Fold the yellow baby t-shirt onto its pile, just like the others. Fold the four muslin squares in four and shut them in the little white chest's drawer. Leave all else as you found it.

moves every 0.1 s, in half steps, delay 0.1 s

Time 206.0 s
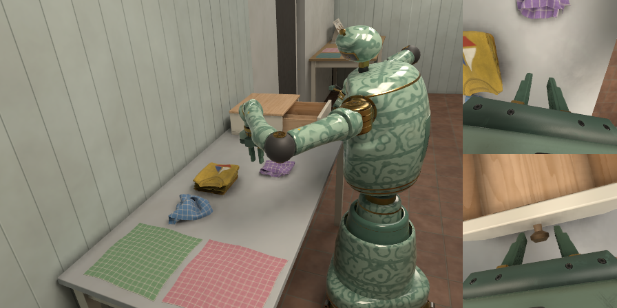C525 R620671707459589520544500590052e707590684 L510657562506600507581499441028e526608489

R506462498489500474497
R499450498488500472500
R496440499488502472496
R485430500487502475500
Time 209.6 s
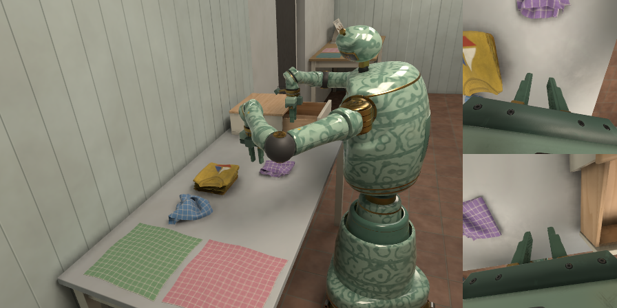C525 R559655653500600501540499592029e608619703 L510657562506600507581499441028e526608489

R457534425
R458536429
R458538430501498502500e447536442
R461538434501496502500e455542442
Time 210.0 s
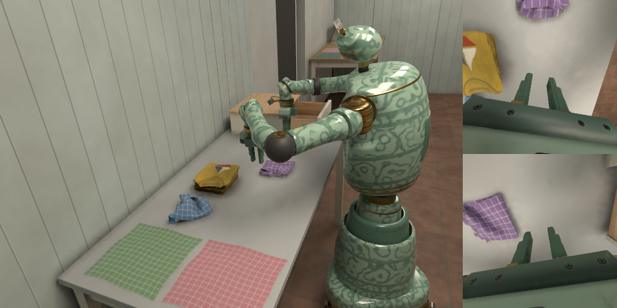C525 R549664636501600501538499592029e595625692 L510657562506600507581499441028e526608489

R463542440
R467544447499498502500
R470546452498498501500
R477550461498498501500
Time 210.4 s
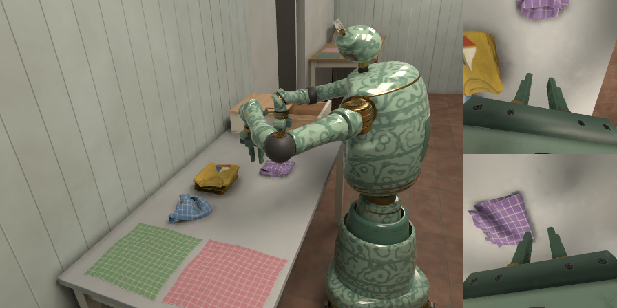C525 R542672626501600500537499593029e588633680 L510657562506600507581499441028e526608489

R481552470e500550461
R488552478
R492548486
R496530495
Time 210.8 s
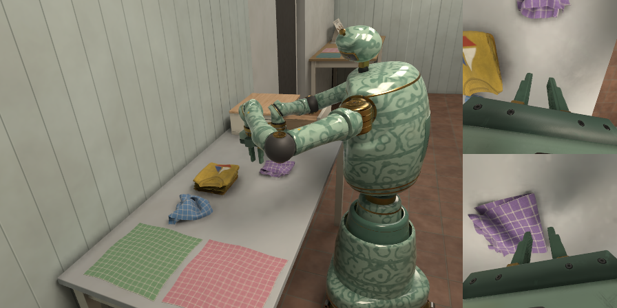C525 R539684621501600500536500593029e588642673 L510657562506600507581499441028e526608489

hold
hold
hold
hold
Re493474512
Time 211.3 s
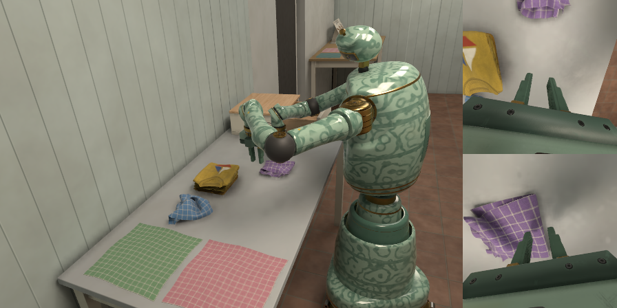C525 R539684621500600500536500593029e588643672 L510657562506600507581499441028e526608489

Re484444525
R500498500500498500500e478426527
Re479422522
R502498499e479420516
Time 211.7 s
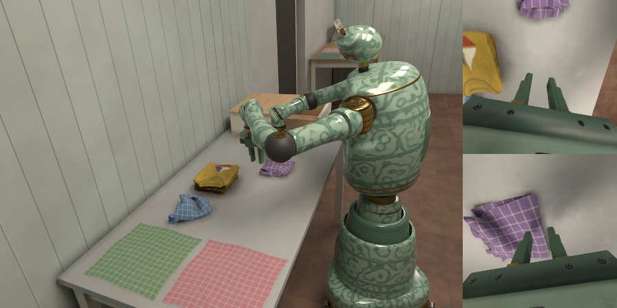C525 R539684621500600500536500593029e585629677 L510657562506600507581499441028e526608489

Re482420509
Re482418501
Re484424494
hold
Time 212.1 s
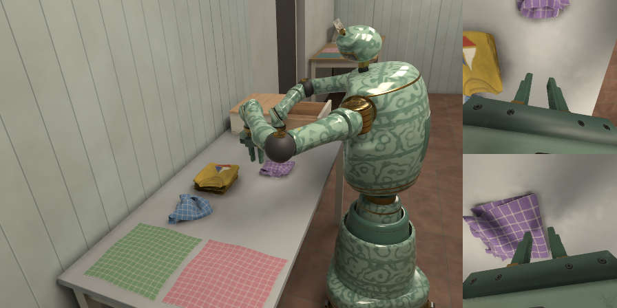C525 R539684621500600500536500593029e581613678 L510657562506600507581499441028e526608489

hold
hold
Re497494497
hold
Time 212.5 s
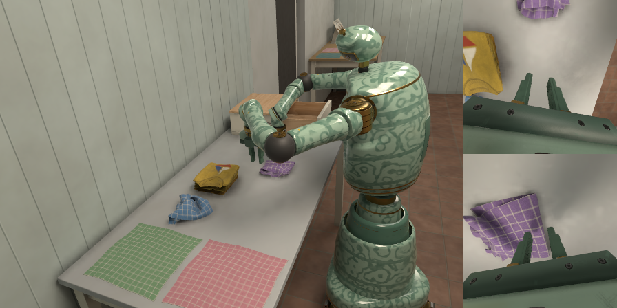C525 R539684621500600500536500593029e581611678 L510657562506600507581499441028e526608489

R502506499498500501500
R502520499494500502500
R502530499493500504500
R502534499491500505500
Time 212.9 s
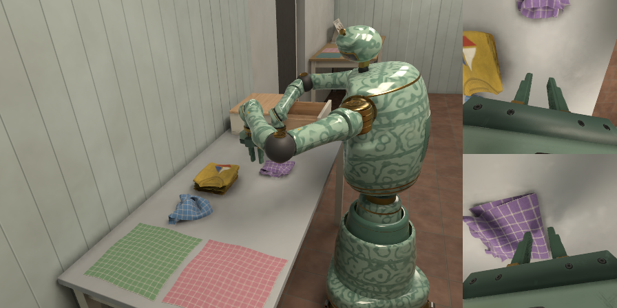C525 R539687621499600497536503593029e582614679 L510657562506600507581499441028e526608489

R501530498492500502500
R502518499496500501500
R500506500
hold
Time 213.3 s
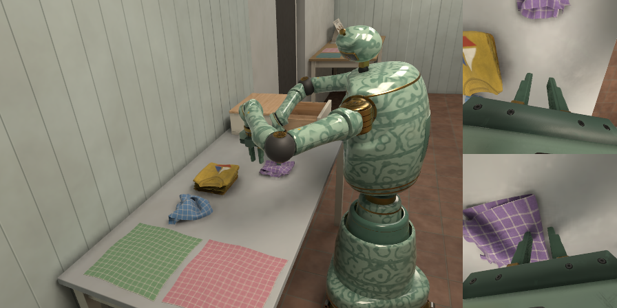C525 R539691621497600493536507593030e583617680 L510657562505600507581499441028e526608489

hold
R502504499
hold
R502502499
R499502498500500500495
R498502494
R498502492500500500489
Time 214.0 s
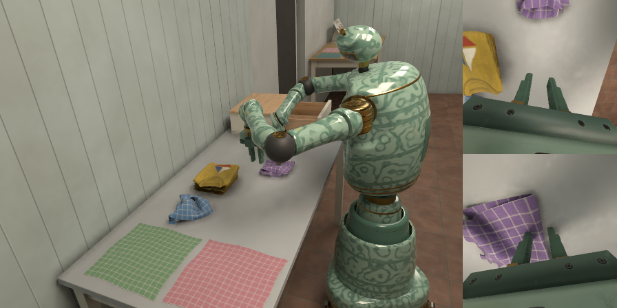C525 R539691620497600493536507593024e583617680 L510657562506600507581499441028e526608489

R498504492
R500504492500500500493
R500502492
R499504490502500499493
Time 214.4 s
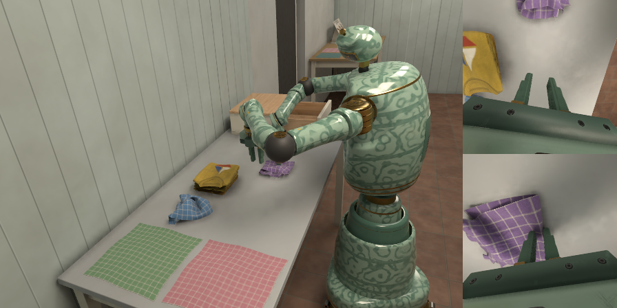C525 R539691619497600493536508593014e582617679 L510657562506600507581499441028e526608489

R500502492502500499493
R500504494
hold
hold
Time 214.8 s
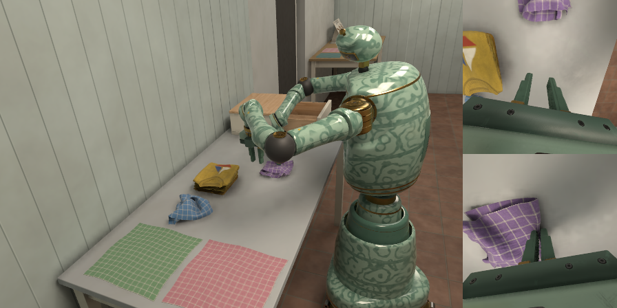C525 R538691618497600494536507593006e581617678 L510657562506600507581499441028e526608489

hold
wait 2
R499488496502500499500
R499474490
R496462486504502499495
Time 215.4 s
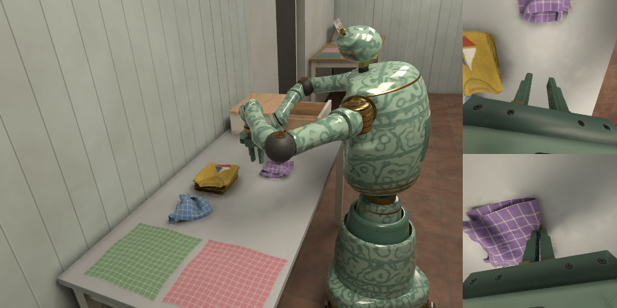C525 R538688617497600495536506593004e581615677 L510657562506600507581499441028e526608489

R496458485505502496500
R496454485507500496500
R495450483505500496500
R492448479504502499500
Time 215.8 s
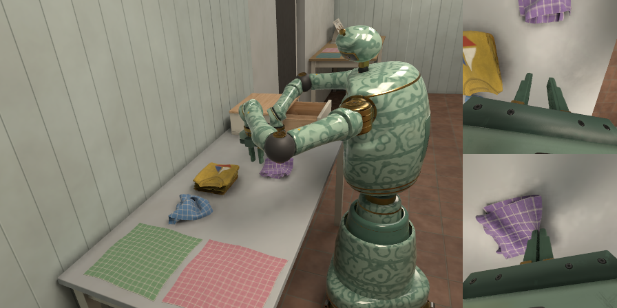C525 R537679614500600498537502593002e577608673 L510657562506600507581499441028e526608489

R491448473504504499500
R490448470
R489448468500502500500
R492446471500504500500
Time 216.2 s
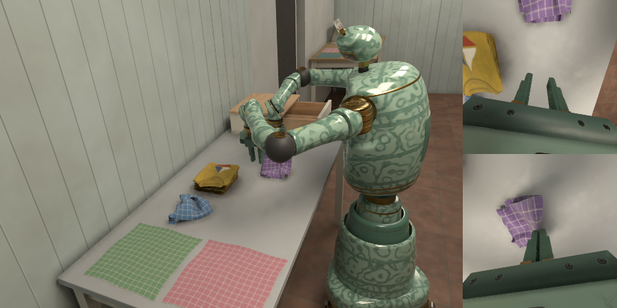C525 R534667607500600500539500592002e575600666 L510657562506600507581499441028e526608489

R494444477
R498444486500504500500
R501446496500504500500
R502450501500504500500
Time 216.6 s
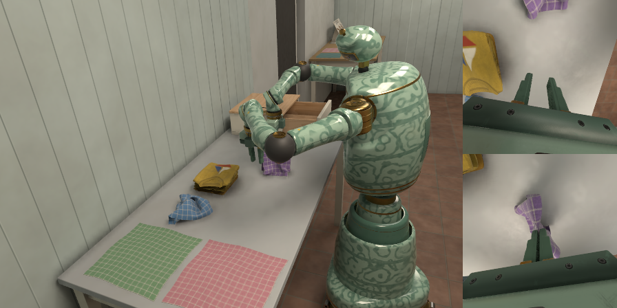C525 R533656605500600500542500591002e574592663 L510657562506600507581499441028e526608489

R503452503500504500500
R505458505
R505464505500502500500
R503478503
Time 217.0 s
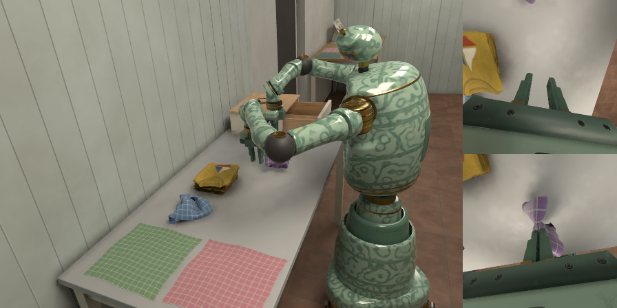C525 R534647606500600500543500590002e576586664 L510657562506600507581499441028e526608489

hold
hold
hold
hold
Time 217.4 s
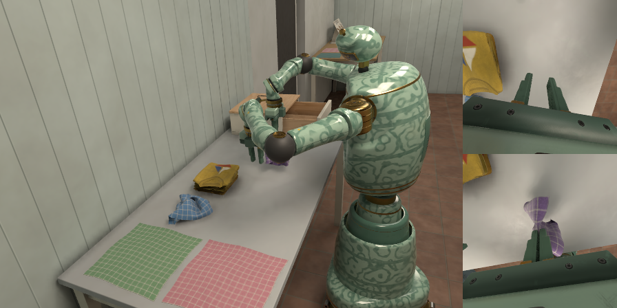C525 R534647606500600500544500590002e576585664 L510657562506600507581499441028e526608489

hold
hold
hold
hold
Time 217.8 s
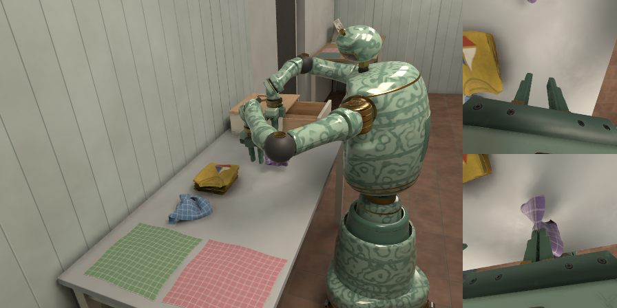C525 R534647606500600500544500590002e576585664 L510657562506600507581499441028e526608489

hold
hold
hold
hold
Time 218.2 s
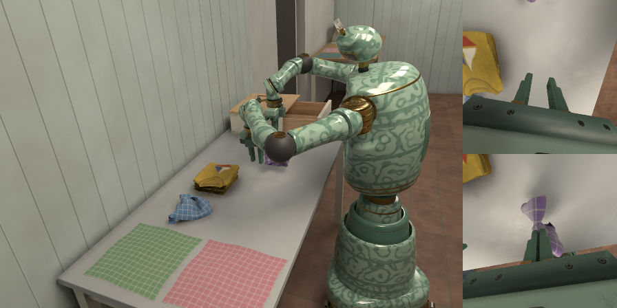C525 R534647606500600500544500590002e576585664 L510657562506600507581499441028e526608489

hold
hold
hold
hold
